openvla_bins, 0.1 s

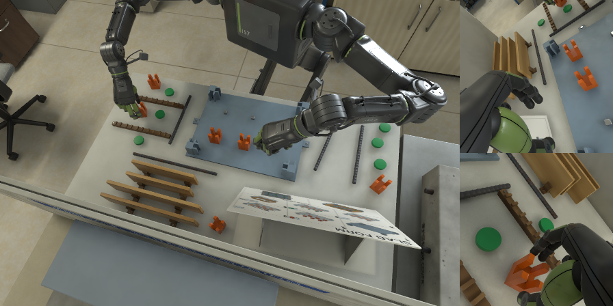R -358 -175 1101, 10 45 89, 13 88 -45, 52, tips 15 13 124, 24 80 126, 7 80 125, -10 40 66, -21 39 59. L 129 -22 807, 8 44 89, 99 6 -13, 49, tips 15 -15 124, 24 -79 125, 7 -79 125, -10 -40 66, -21 -39 59. Base. Camera 916, -9 -44 -89

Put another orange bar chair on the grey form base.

129 130 133 128 128 128 112 128 127 128 128 126 128 128 126 128 128 128 128 128 128 128 128 128 128 128 128 128 132 128 128 128 128 128 128 128 128 128 128 128 128 128 128 128 128 128 128
